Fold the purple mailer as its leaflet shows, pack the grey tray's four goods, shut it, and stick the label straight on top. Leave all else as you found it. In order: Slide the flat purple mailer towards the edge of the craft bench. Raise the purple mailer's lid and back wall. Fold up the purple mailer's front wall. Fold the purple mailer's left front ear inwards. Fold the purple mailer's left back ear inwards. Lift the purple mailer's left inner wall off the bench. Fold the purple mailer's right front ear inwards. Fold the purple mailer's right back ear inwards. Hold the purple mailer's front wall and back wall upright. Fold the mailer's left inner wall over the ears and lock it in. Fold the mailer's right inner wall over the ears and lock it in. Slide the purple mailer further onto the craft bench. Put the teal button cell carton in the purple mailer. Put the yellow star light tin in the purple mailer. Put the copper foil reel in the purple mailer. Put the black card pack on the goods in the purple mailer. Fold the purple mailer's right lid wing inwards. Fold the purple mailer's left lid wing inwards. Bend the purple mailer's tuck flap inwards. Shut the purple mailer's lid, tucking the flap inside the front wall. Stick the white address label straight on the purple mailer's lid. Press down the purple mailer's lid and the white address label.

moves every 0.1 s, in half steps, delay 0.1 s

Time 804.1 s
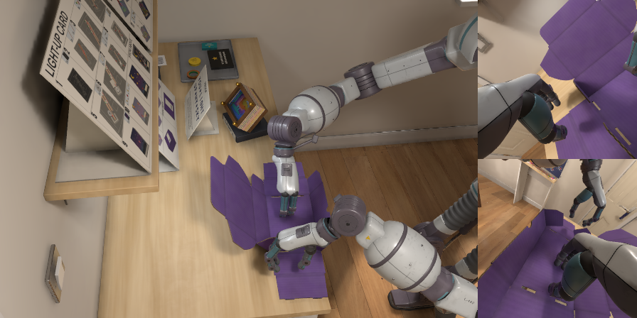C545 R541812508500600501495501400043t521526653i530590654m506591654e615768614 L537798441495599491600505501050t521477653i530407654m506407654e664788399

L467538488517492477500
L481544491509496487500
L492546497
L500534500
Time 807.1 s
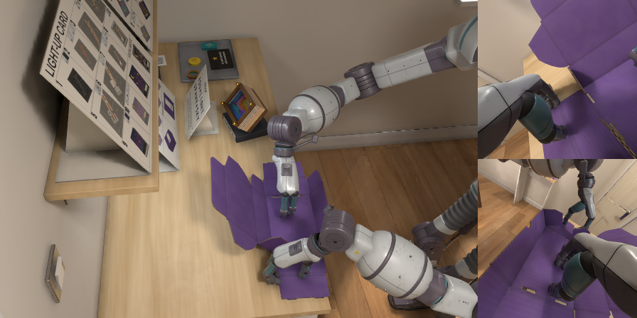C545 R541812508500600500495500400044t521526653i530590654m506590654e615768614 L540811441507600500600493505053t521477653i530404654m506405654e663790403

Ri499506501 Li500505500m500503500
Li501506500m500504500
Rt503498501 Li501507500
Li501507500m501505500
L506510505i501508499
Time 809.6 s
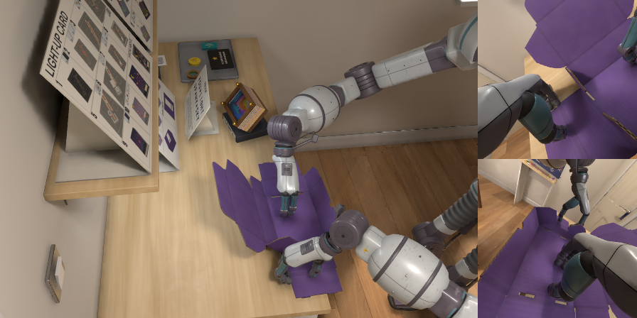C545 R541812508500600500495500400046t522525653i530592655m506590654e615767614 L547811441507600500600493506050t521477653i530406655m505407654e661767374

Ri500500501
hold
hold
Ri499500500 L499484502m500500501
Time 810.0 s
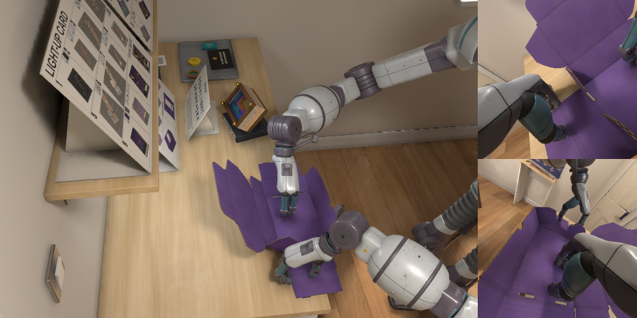C545 R541812508500600500495500400044t522526653i530591655m506590654e615768614 L547811441507600500600493506050t521477653i530407655m505407654e661765372

Rt499506500 L497460498500502497500i500509499
Ri499500500 L509454494496500512500
L532472494494498525500i499499500
Rt499504500 L551492498491498533500i499493501
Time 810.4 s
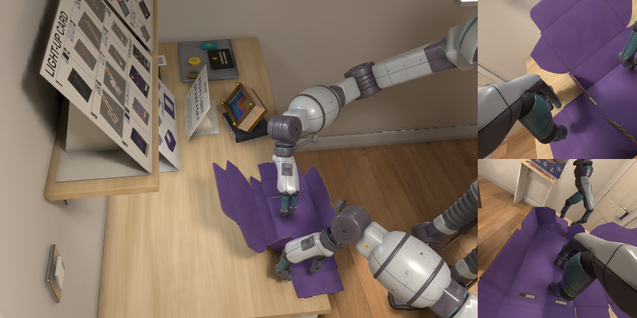C545 R542812508501600500495500400043t522528653i530591655m506590654e615768614 L547804441504600499600496506046t521477653i531415654m505407655e661763371

Ri500499500 L554498497491498536500i499492501
Rt499503499i500499500 L554504500491498536500e585504478
Ri500499500 L556506501490496537500i500498500e586506484
L555508503490496537500
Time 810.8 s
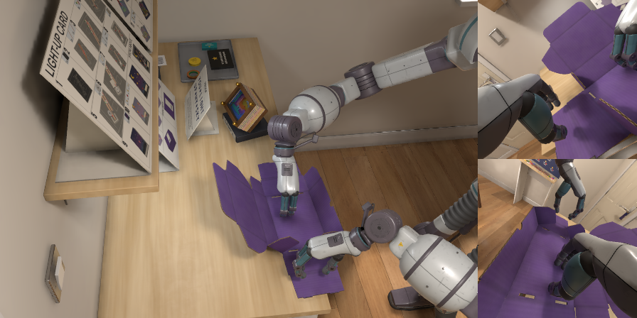C545 R542812508500600500495500400043t522528653i530591655m506590654e615768614 L557802440480598493598521508050t521477653i529408655m505407655e677764365

Rt499503500i500499500 L555510503490496537500
L552510501490496537500
Rt499502500 L549514501490496537500
Ri500498500 L542516501489496539500
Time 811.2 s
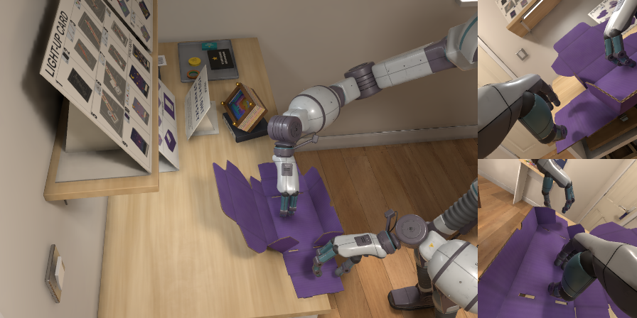C545 R542812508500600500495500400043t522527653i530591655m506590654e615768614 L567802440455588486588546509050t521477653i530407655m505407655e695766365

Rt498502500 L538520503489496539500e574524524
L532522501489496539500
Rt498502500 L527526500490496537500
L523532499490496537500
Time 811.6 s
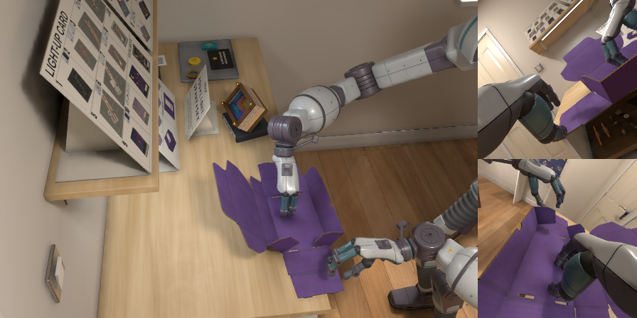C545 R542812508500600500495500400043t522527653i530590655m506590654e615768614 L575804439434572479572569507050t521477653i530407655m505407655e710771369

Rt498501500 L517532500489496539500
L514534501489496539500
L510534500490496537500
L508536499490496537500e496530532
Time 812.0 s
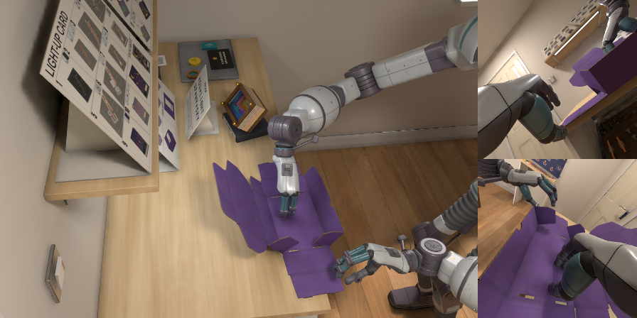C545 R542812508500600500494500400043t522527653i530590655m506590654e615768614 L579808439418550472551586503050t521477653i530407655m505407655e718777377

L501534498491498536500
L481524496494498525500
L459512492498498513500
Rt497501500 L449504492499498504500
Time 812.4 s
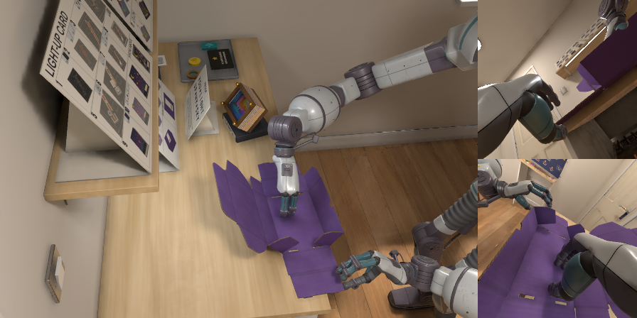C545 R542812508500600500495500400043t522526653i530590655m506590654e615768614 L579813438409528468530595499050t521477653i530407655m505407655e716783383

Rt497500500 L456504493
L474502496
L490502497
hold
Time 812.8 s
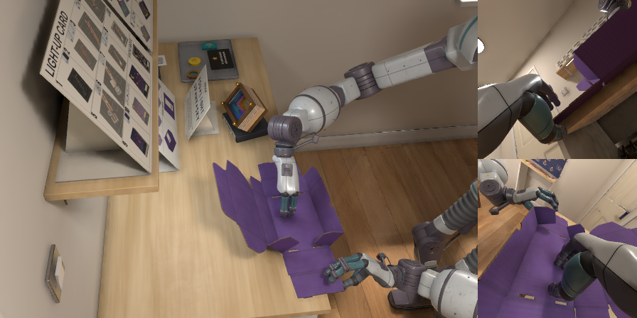C545 R542812508500600500494500400043t522526653i530590655m506590654e615768614 L571813437409526468527596499050t521477653i530407655m505407655e711785385

L497502500
L496500502498500499500
Rt497500500 L493482502494500498500
L490464503489500495500
L489450509480500490500
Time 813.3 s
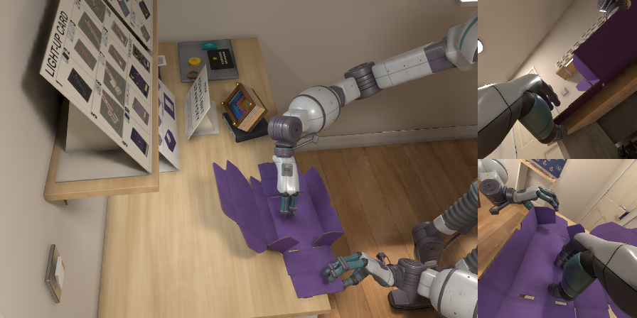C545 R542812507500600500494500400044t522526653i530590655m506590654e615768614 L570811437409526467528596497050t521477653i530407655m505407655e711785385

L488444516472500487500
L486444527468500486500
Rt497500500i500500501 L482446531466500485500
L480448535467500484500
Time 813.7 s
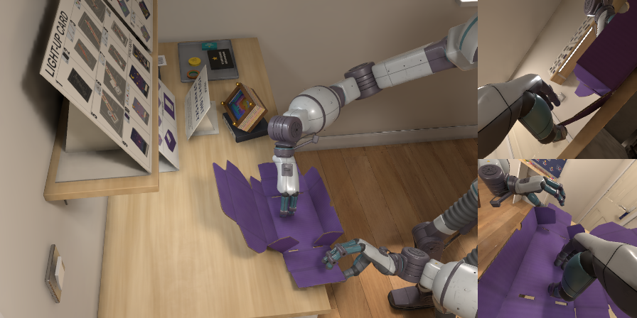C545 R542812507500600500494500400044t522526653i530590654m506590654e615768614 L569800440412527462536591481051t521478653i530407655m505407655e711782381

L480450537467500484500e478500499
Rt497500500i500501500 L480456545468498486500t501498501e472508507
L478462551468498486500
L477466555469498485500
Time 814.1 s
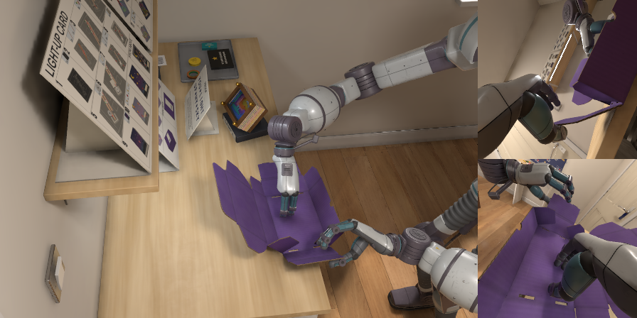C545 R542812507500600500494500400044t522526653i530589655m506590654e615768614 L565790447415526454546580461051t521479653i530407655m505407655e707783382

L478470558467498484500
L480476562467498484500t500498500
Ri500501500 L480482562469496485500e452526539
L481488553475498490500t500498499
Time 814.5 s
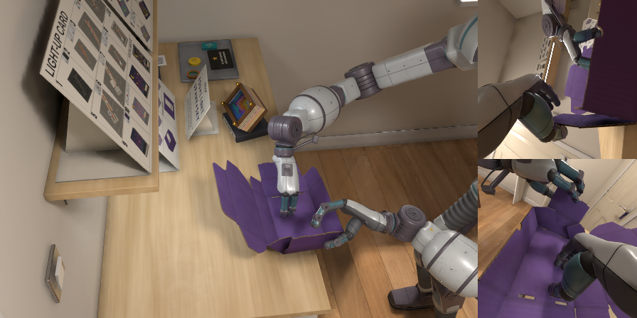C545 R542812507500600500494500400044t522526653i530590655m506590654e615768614 L562783459419524446555563445050t522478654i530407655m505407655e700788389

Rt496499500 L487494538483498493500
L498504506498500499500
L509508477512502504500
L523514452523504509500
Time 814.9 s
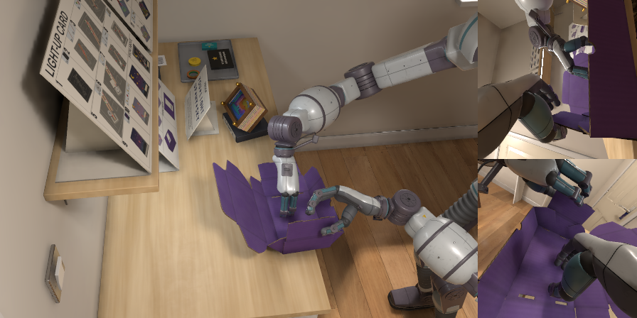C545 R542812508500600500494500400044t522526653i530590654m506590654e615768614 L560781466421521442559554439049t522476653i530407655m505407655e694792394

Rt496498501 L537516445527504510500e558468451
L561508460521504508500t500501500e565468456
L577498482511502505500e565472466
L570496499e553482482
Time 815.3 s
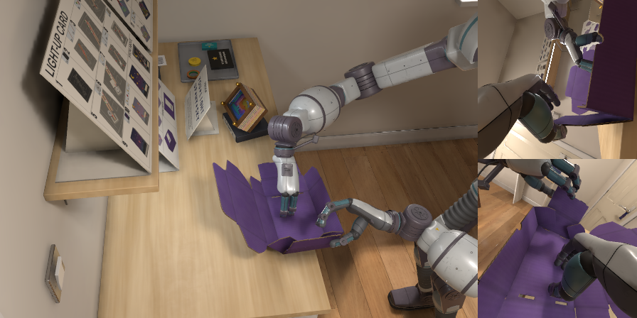C545 R542812507500600501494501400043t521526653i530590654m506590654e615768614 L568783457418525449553566447049t522476653i530407655m505407655e705786385

Ri500501501 L548496503t500501500e534490490
L520498503e517496500
L504502501e506500502
Rt497497500
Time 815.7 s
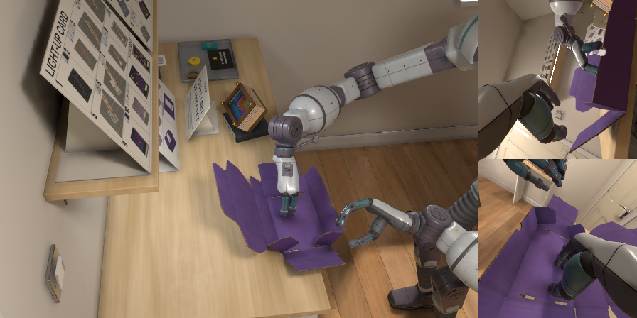C545 R542812507500600501494501400043t521526654i529590655m506590654e615768614 L580782457417525449552568448050t521477653i530407655m505407655e713783382

hold
Rt497496500i501502500 Lt500499500i500502500m500502500
R500520507498502499500t497494500i501505500m500503500 L492502501502502494500t500498500
R502516514498504499500t497493500i501506500 L486502505501506488500t501490499i500507499m500504499
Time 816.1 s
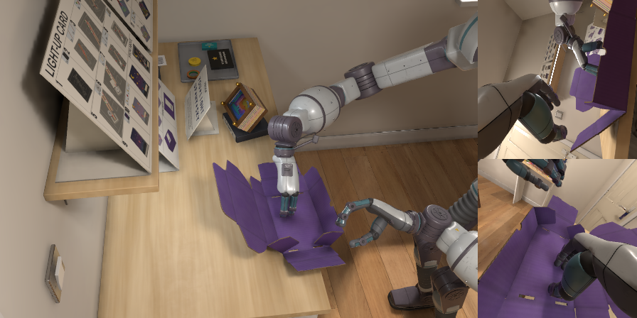C545 R542812507500600500494500400043t521526653i530589655m506590654e615768614 L580782457418524449552568448049t521477653i530407655m505407655e713783382

R504508518498508499500t497492500i501506500 L477500508501510481500t500498500i500501500m500501500
R506500522497510498500t498490500 L473500510502514474500t500495499i500504499m500503499
R510490524496512499500t499492500i500502500 L469498512502518470500t499503500i500498500m500499500
R510480527496514499500t500495500i499499500 L467498515502522467500e435460453
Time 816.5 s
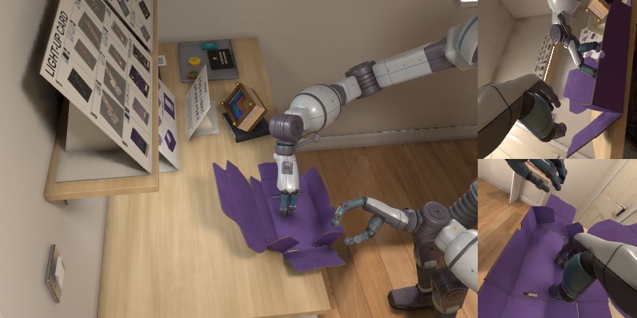C545 R542812510502600500489500401052t519522653i531596655m506593654e617768617 L576782458418535454557562445041t522472653i530411654m505410654e709781379

R511474525497516498500t502502500i499497500 L467498515503522465500t500503501e423452449
R510474527495516496500t503504500 L465502514504520464500e418448453
R510476527495516496500t503505500 L465504514504520464500e417446457
R512476528495516496500 L463504513504522464500
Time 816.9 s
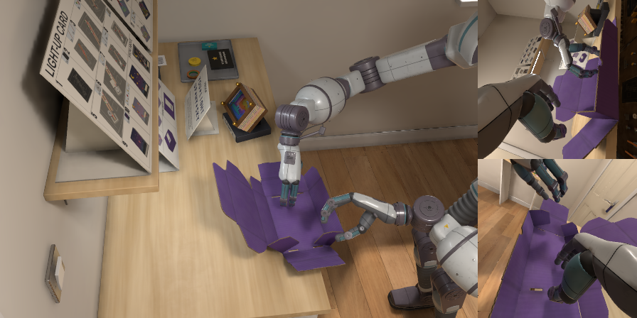C545 R544807515502600496479497402053t520520653i530594655m506593654e622767624 L569783462423554466561548437044t521474653i530410654m505409654e694773371

R513476527497516498500 L465508514504522464500
R513476527498514496500 L463508513504520464500
R510476527496514495500 L465512514504520464500
R510474527495516496500 L465514514504522464500
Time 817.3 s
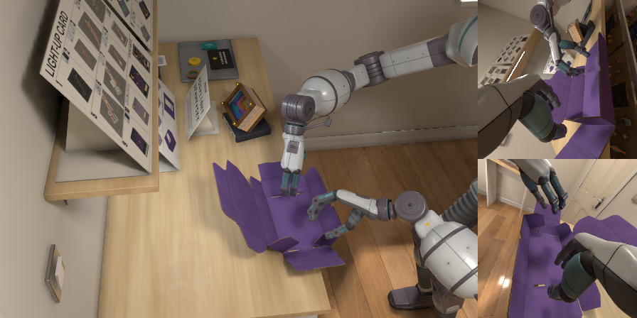C545 R547801521504600494468495405050t521522653i530593655m506593654e626765630 L562785466434572478562534429044t522474653i530410654m505409654e678762364

R510476527497516498500 L465518514504522464500
R511474525497516498500 L467520515504520464500
R511476525495516496500 L468526516505520462500
R512476528495516496500 L470532518505520462500
